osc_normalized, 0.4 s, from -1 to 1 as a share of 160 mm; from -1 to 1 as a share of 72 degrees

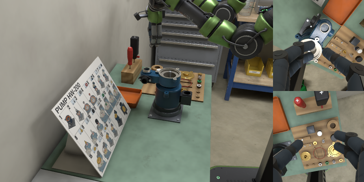R 582 -381 337, 17 -5 -98, -34 -94 -1, 54, tips 0 -37 146, 12 35 147, -12 35 147. L 592 -61 333, 0 0 -100, 27 -96 0, 13, tips 0 16 146, 12 -15 147, -12 -15 147. Base. Camera 630 1005 740, 2 -85 -52, -100 -4 2

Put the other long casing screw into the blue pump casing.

[-0.004, 0.006, 0.004, -0.001, -0.001, 0.000, 0.13, 0.000, 0.000, 0.000, 0.000, 0.000, 0.000, 0.000, 0.000, 0.000, -0.004, 0.007, 0.002, -0.001, -0.001, 0.000, 0.78, 0.000, 0.000, 0.000, 0.000, 0.000, 0.000, 0.000, 0.000, 0.000, 0.001, -0.092, -0.031]
